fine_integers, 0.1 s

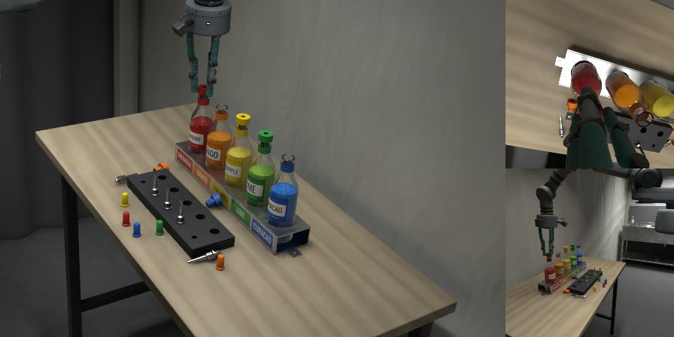R 658 120 212, 1 0 -100, 87 -50 1, 31. Camera -137 -1221 883, 51 71 -49, 84 -54 9
65823,12001,21172,27126,15729,104,3142

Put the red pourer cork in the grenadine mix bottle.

65779,12001,21241,27120,15729,100,4319
